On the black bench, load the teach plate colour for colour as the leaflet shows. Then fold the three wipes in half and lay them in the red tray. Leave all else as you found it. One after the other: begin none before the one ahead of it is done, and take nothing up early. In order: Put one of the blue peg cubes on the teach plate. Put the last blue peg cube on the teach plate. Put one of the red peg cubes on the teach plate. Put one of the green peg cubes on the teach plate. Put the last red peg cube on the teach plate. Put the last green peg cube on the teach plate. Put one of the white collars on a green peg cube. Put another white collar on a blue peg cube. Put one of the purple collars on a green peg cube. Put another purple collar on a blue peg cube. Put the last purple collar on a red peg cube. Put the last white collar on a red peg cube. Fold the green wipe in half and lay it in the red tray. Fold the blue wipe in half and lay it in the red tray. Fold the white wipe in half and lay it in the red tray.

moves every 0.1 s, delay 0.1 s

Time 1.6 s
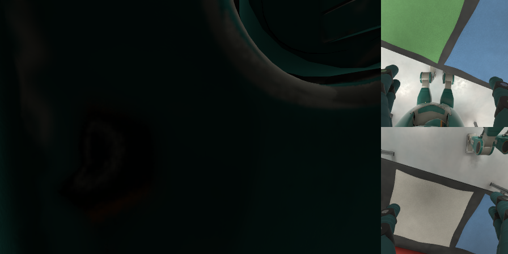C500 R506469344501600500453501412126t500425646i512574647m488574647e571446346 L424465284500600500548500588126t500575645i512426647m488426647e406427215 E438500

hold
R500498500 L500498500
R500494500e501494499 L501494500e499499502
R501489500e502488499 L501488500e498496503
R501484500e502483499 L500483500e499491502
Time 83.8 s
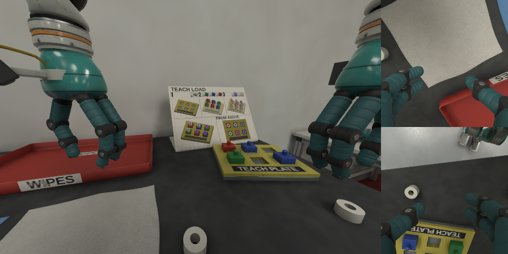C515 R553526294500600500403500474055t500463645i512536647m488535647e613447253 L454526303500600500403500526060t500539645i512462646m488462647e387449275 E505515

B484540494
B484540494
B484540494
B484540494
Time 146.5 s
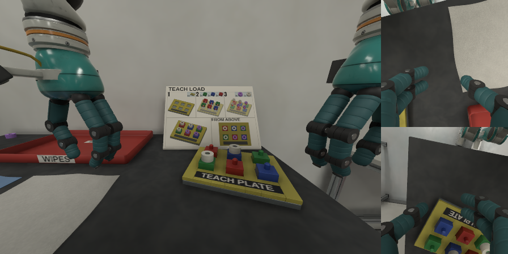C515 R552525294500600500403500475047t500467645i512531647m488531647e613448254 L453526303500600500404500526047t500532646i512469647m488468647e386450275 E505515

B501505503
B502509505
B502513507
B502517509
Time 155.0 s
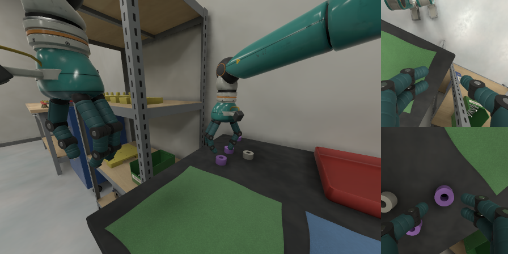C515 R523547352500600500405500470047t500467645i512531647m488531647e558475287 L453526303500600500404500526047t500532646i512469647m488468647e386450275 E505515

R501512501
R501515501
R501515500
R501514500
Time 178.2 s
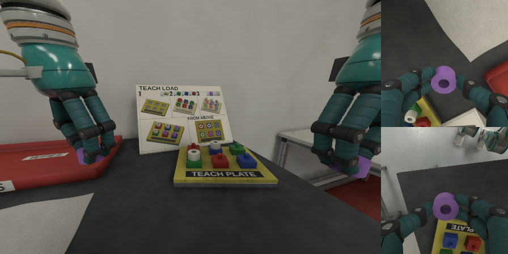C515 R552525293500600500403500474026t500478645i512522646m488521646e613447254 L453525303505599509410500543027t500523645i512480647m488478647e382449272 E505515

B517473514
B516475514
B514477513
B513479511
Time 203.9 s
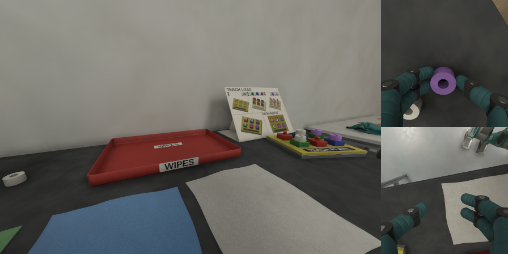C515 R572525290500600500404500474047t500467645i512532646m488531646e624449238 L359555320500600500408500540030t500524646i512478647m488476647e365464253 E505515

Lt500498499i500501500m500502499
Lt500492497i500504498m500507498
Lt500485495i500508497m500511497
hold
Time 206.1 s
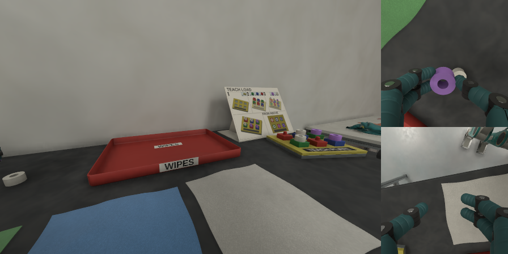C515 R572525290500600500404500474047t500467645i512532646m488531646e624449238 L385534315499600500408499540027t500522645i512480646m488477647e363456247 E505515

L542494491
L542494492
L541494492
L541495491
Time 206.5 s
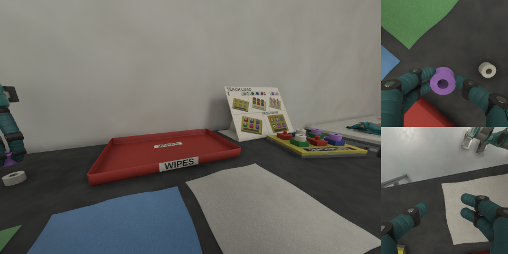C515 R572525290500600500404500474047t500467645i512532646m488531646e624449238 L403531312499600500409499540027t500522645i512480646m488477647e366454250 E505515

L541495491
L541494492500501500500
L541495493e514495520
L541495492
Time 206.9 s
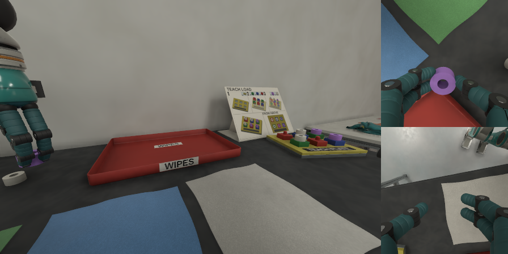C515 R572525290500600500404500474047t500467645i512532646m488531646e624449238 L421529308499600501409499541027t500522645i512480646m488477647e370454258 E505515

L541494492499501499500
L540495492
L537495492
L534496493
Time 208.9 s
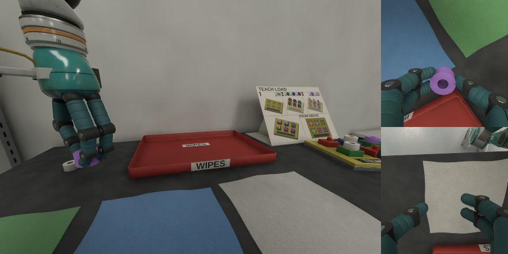C515 R572525290500600500404500474047t500467645i512532646m488531646e622449241 L452525302500600500409500542027t500522645i512480646m488477647e383451272 E505515

B499509570
B499510574
B499510578
B499510580
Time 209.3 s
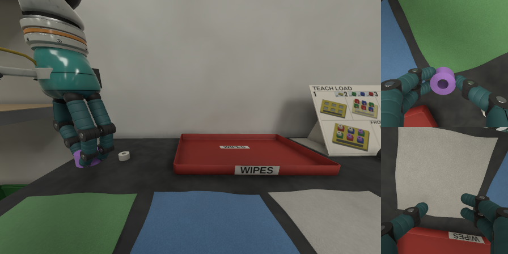C515 R572525290500600500404500474047t500467645i512532646m488531646e622449242 L452525303500600500409500542027t500522645i512480646m488477647e382451271 E505515

B499510581
B499510580
B499510579
B499510577
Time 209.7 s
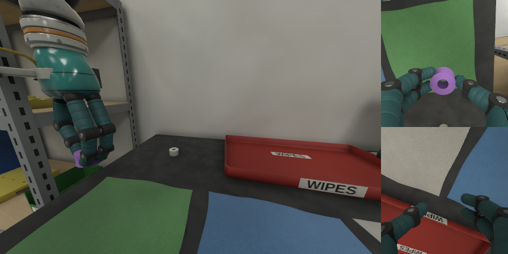C515 R572525290500600500404500474047t500467645i512532646m488531646e624449238 L452525303500600500409500542027t500522645i512480646m488477647e385451275 E505515

B499510574
B499509569
L500500500500500501500 B499508564
B499507558
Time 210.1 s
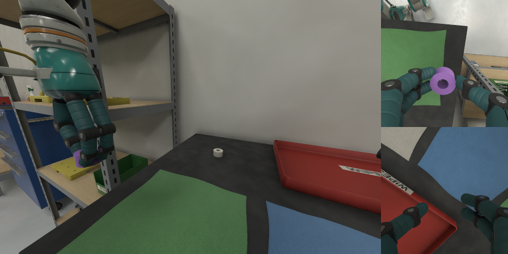C515 R572525290500600500404500474047t500467645i512532646m488531646e622449241 L452526303500600500409500542027t500522645i512480646m488477647e383451272 E505515

B499507552
B499506544
B500505537
B500503528
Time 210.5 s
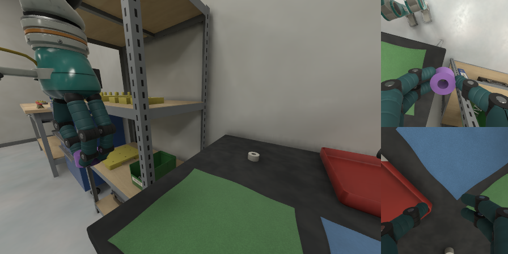C515 R572525290500600500404500474047t500467645i512532646m488531646e624449238 L452526303500600500409500542027t500522645i512480646m488477647e385451275 E505515

B500502519
B500501510
hold
hold
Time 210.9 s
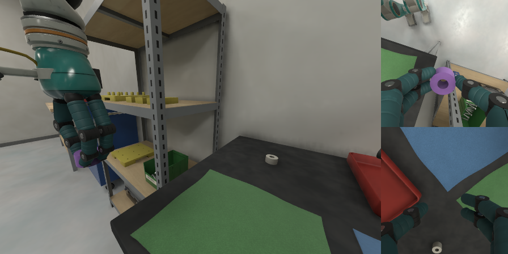C515 R572525290500600500404500474047t500467645i512532646m488531646e624449238 L452526303500600500409499542027t500522645i512480646m488477647e385451275 E505515

hold
hold
hold
R499502508
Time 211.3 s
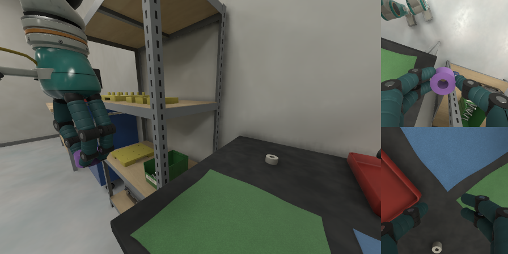C515 R572525290500600500404500474047t500467645i512532646m488531646e624449238 L452526303499600500409499542027t500522645i512480646m488477647e385451275 E505515

R498504518500501500500
R497507529500502500500
R497508536500502500500
R497509538500502500500
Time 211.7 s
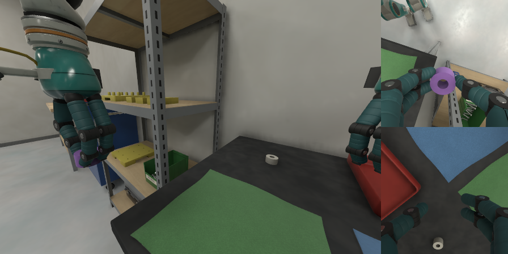C515 R571528300500600500403500476047t500467645i512532646m488531646e621450244 L452526303499600500409499542027t500522645i512480646m488477647e385451275 E505515

R497509539500502500500
R497509539501502500500
R496509539501502500500
R497509539501503500500e479507526
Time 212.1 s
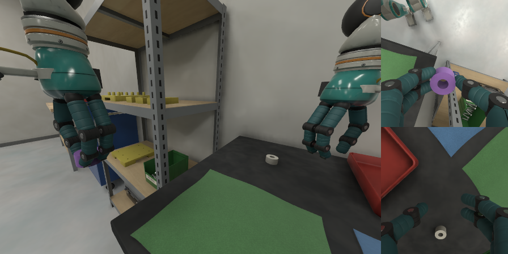C515 R570531315500600500402500478047t500467645i512532646m488531646e614454256 L452526303499600500409499542027t500522645i512480646m488477647e385451275 E505515

R497509538
R497508539501502500500
R497509538500502500500
R497510539500503500500
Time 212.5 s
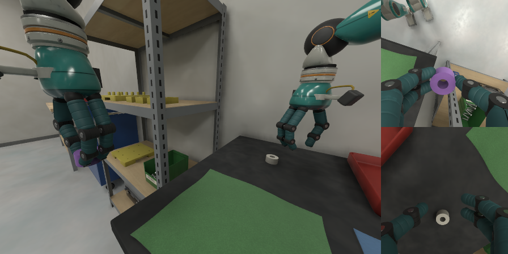C515 R569535332500600500402500481047t500467645i512532646m488531646e604458268 L452525303499600500409499542027t500522645i512480646m488477647e385451275 E505515

R497512538501503500500
R497516532
R498519525
R500518517
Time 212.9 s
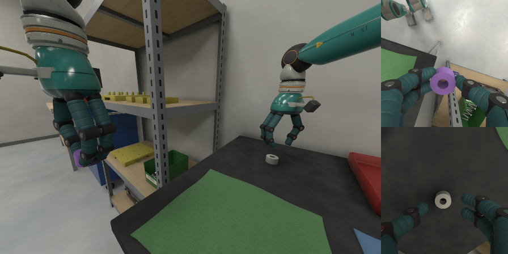C515 R567541349500600499401499485047t500467645i512532646m488531646e591466278 L452525303499600500409499542027t500522645i512480646m488477647e385451275 E505515

R500514510
R500508505
hold
Li500513495m500515495
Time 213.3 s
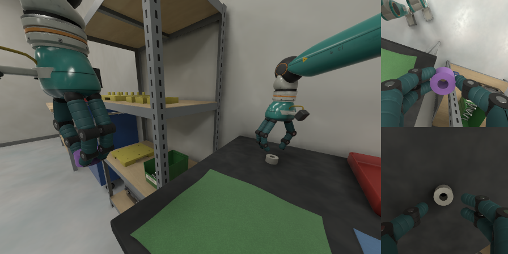C515 R567546353500600500401500485047t500467645i512532646m488531646e584472282 L452525303499600500409499542027t500522645i512480646m488477647e385451275 E505515

hold
R501501500
R501504500
R502508500
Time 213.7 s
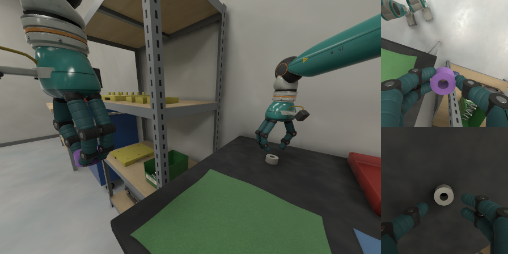C515 R567547353500600500401500485047t500467645i512532646m488531646e584472281 L452525303499600500409499542026t500522645i512480646m488477646e385451275 E505515

R502512499499501500500
R502515499
R501516500
R500514500
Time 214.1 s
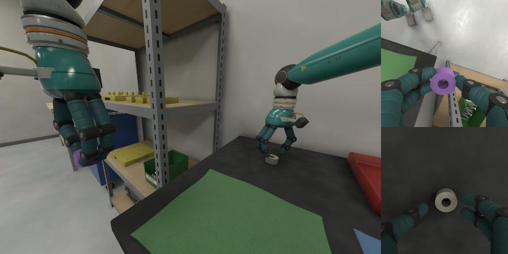C515 R568552353500600499401500485047t500467645i512532646m488531646e584475282 L452525303499600500409499542026t500522645i512480646m488477646e385451275 E505515

R500511500
R500507501
R500504500
hold
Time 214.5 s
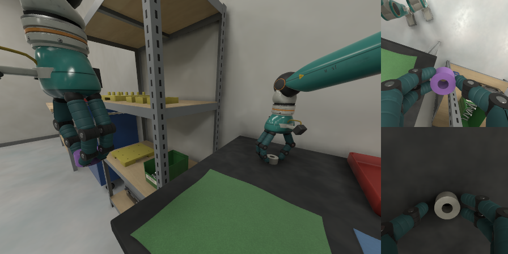C515 R568556353500600500401500485047t500467645i512532646m488531646e583478282 L452525303499600500409499542026t500522645i512480646m488477646e385451275 E505515

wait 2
Rt500504500i500495500m500496500
hold
Rt500504500
Rt500504500i500496500m500496500
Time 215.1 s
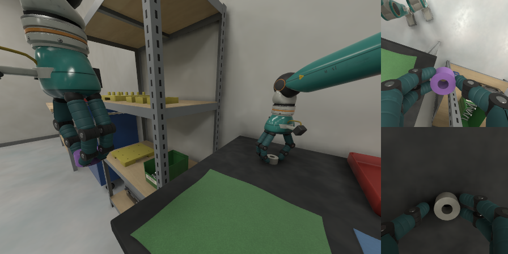C515 R568557353500600500401500485041t500470645i512528646m488529646e583478282 L452525303499600500409499542026t500522645i512480646m488477646e385451275 E505515

Rt500504500i500496500
Rt500504500i500496500m500496500
Rt500504500i500496500m500496500
Rt500504500i500496500
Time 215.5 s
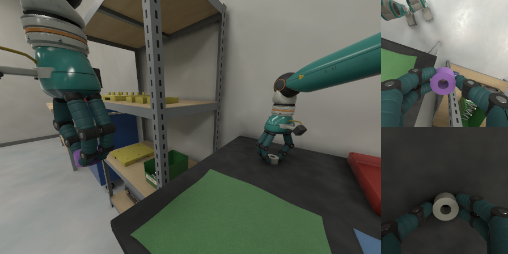C515 R568557353500600500401500485032t500475645i512524646m488524646e583478282 L452525303499600500409499542026t500522645i512480646m488477646e385451275 E505515

Rt500499500i500501500m500496500
Rt500502500i500498500m500499500
Rt500509497i500493498m500494498
Rt500516495i500488497m500491497
Rt500512496i500491497m500493498
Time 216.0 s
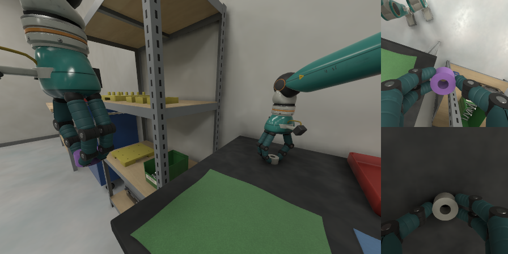C515 R568556353500600500401500485029t500476645i512522647m488522646e583478282 L452525303499600500409499542026t500522645i512480646m488477646e385451275 E505515

Ri500491497m500492498
hold
hold
R500492500t500512496i500490497m500491497
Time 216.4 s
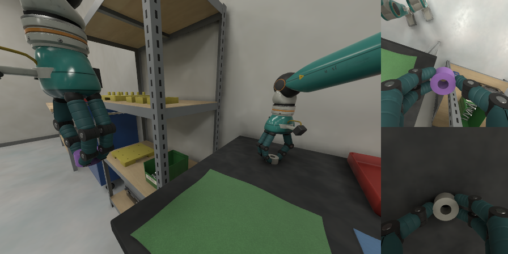C515 R568557353500600500401500485027t500478645i512522646m488522646e583478282 L452525303499600500409499542026t500522645i512480646m488477646e385451275 E505515

R500481500
R499470499
R498464495t500513496
R496466485500499500500m500491498
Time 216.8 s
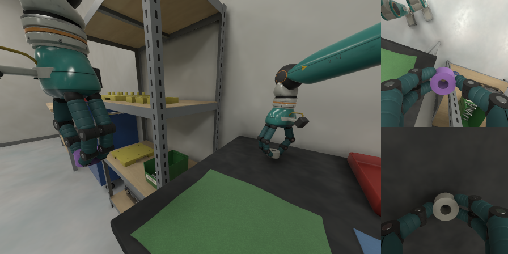C515 R568549353500600500401500485027t500478645i512522646m488522646e584474281 L452525303499600500409499542026t500522645i512480646m488477646e385451275 E505515

R494472476500498500500
R491481468500498500500t500514495i500489497m500490497
R490487464500498500500t500515494i500487496m500488496
R490491462499498500500t500516494
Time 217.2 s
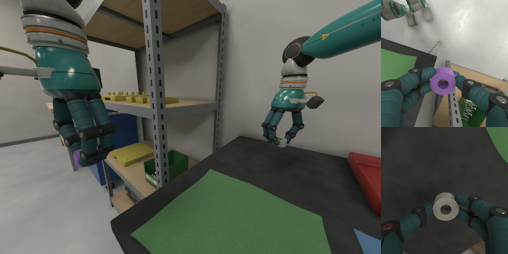C515 R566538345500600500401500484027t500478645i512522646m488522646e595463275 L452525303499600500409499542026t500522645i512480646m488477646e385451275 E505515

R489491461499498500500e518482482
R489491462499497500500
R489491462
R489492462499498500500
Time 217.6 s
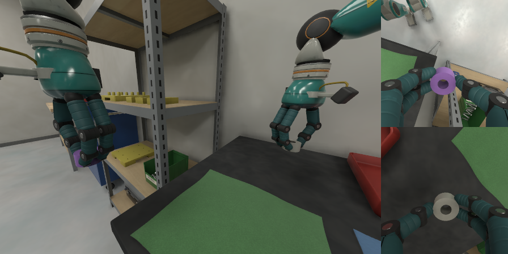C515 R560533326501600501402501480026t500478645i512522646m488522646e603455267 L452525303500600500409499542026t500522645i512480646m488477646e385451275 E505515

R490491462500497500500
R490491462
R489491463499498500500
R490492466499498500500
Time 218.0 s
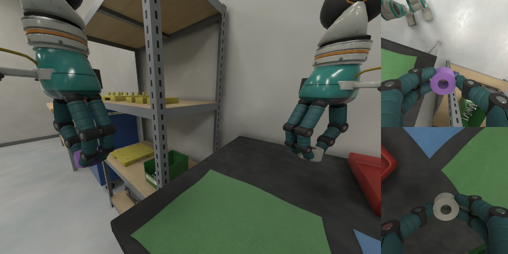C515 R556529309501600501403501477026t500478645i512522646m488522646e610451260 L452526303499600500409499542026t500522645i512480646m488477646e385451275 E505515

R492493470499498500500
R494495476
R495496483500499500500e503494494
R497498491e501495497
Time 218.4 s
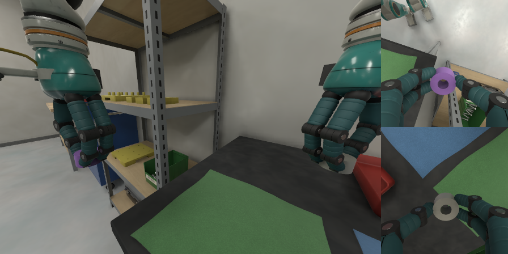C515 R553526297501600501403501474026t500478645i512522646m488522646e613448255 L452526303499600500409499542026t500522645i512480646m488477646e385451275 E505515

Re500498499
R500500500499500501500
hold
hold
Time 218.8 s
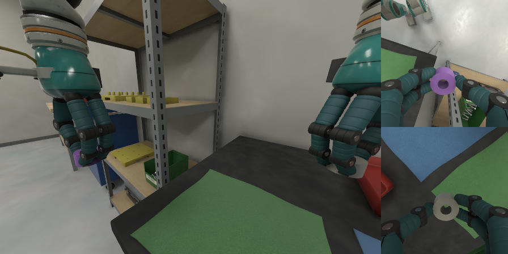C515 R552525294500600501404500474026t500478645i512522646m488522646e613447254 L452525303500600500409499542026t500522645i512480646m488477646e385451275 E505515

hold
B499498498
B497494495
B494490492
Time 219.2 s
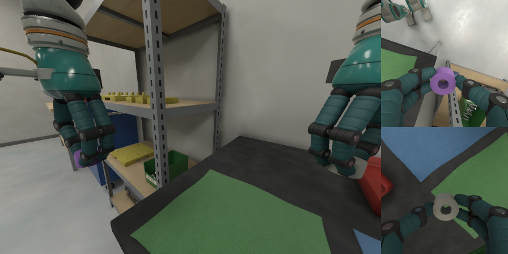C515 R552525294500600500404500474026t500478645i512522646m488522646e613447254 L452526303500600500409500542026t500522645i512480646m488477646e386451275 E505515

B491485489
B489482486
B487478484
B485475481
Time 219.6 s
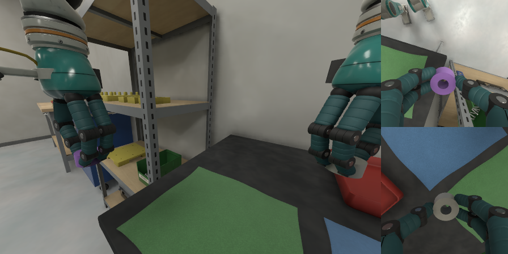C515 R552525294500600500404500474026t500478645i512522646m488522646e613447254 L452526303500600500409500542026t500522645i512480646m488477646e385451275 E505515

B483472479
B482470476
B480468475
B479466473
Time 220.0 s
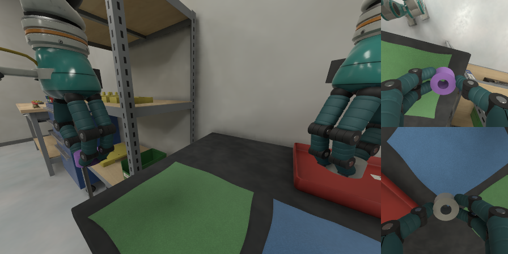C515 R552525294500600500404500474026t500478645i512522646m488522646e615447252 L452526303499600500409499542026t500522645i512480646m488477646e388451275 E505515

B478464472
B478463472
B477463472
B477463471
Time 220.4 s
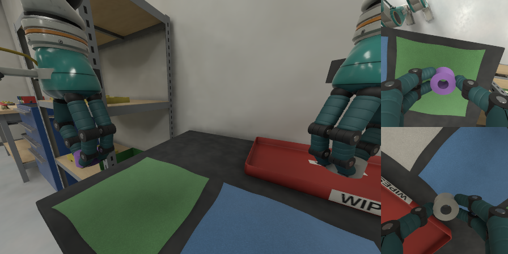C515 R552526294500600500404500474026t500478645i512522646m488522646e613447254 L452526303499600500409499542026t500522645i512480646m488477646e385451275 E505515

B478464472
B479465473
B479466474
B480468475
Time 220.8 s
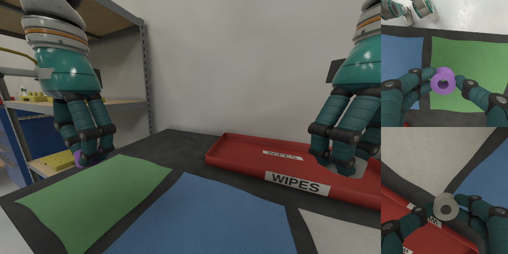C515 R552525294500600500404500474026t500478645i512522646m488522646e613447254 L452526303499600500409499542026t500522645i512480646m488477646e385451275 E505515

R500500500500500499500 B482470476
B484473479
R499500501 B485476481
B487479484
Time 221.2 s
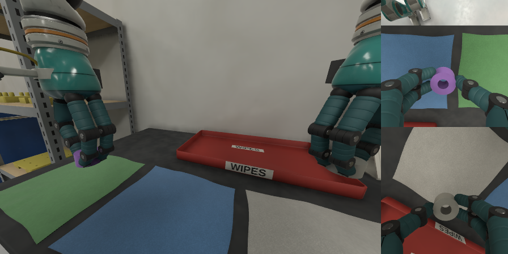C515 R552526294500600500404501474026t500478645i512522646m488522646e612447255 L452525303499600500409499542026t500522645i512480646m488477646e385451275 E505515

B490483487
B492487490
B494490492
B497494495
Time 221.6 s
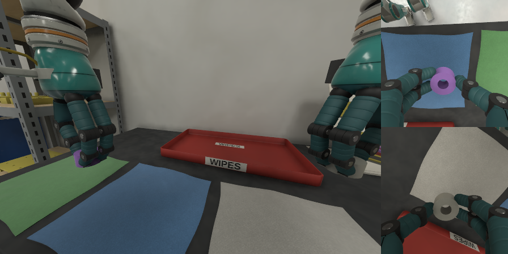C515 R552526294500600500404501474026t500478645i512522646m488522646e613447254 L452525303499600500409499542026t500522645i512480646m488477646e386451275 E505515

hold
B500498499
B500494497
B500490494
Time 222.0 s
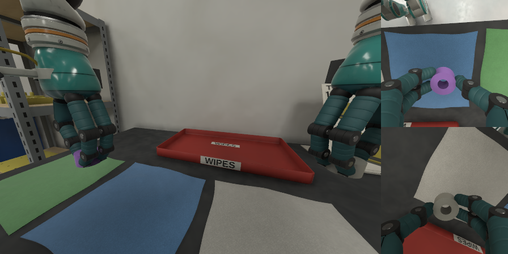C515 R552526294501600500404501474026t500478645i512522646m488522646e613447255 L452525303499600500409499542026t500522645i512480646m488477646e385451275 E505515

B500486492
B500483490
B499480488
B499477487
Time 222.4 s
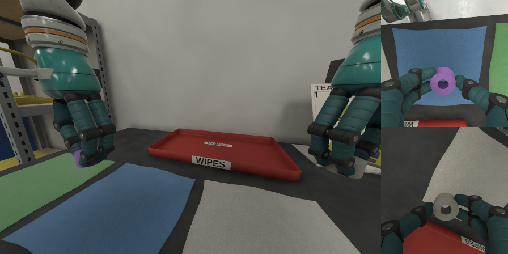C515 R552525294501600500404501474026t500478645i512522646m488522646e614447254 L452526303500600500409499542026t500522645i512480646m488477646e387451275 E505515

B499474485
B500471483
B500469482
B499468482
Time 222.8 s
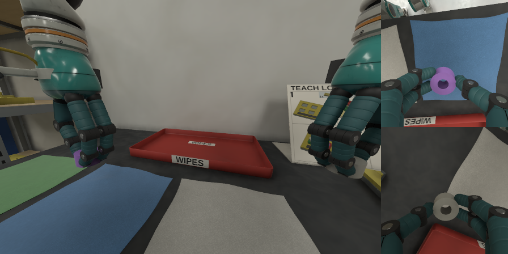C515 R552525294501600500404501474026t500478645i512522646m488522646e613447255 L452526303500600500409499542026t500522645i512480646m488477646e386451275 E505515

B499466480
B499464479
B499463478
B499462478
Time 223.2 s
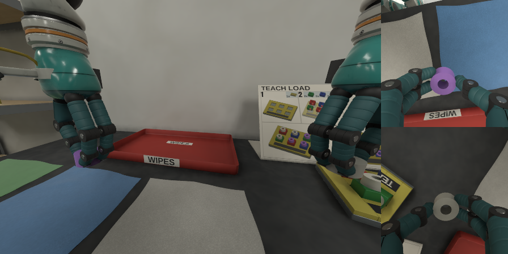C515 R552525294501600500404501474026t500478645i512522646m488522646e613447255 L452526303499600500409499542026t500522645i512480646m488477646e386451275 E505515

B499462478
B499462478
B499462478
B499463478
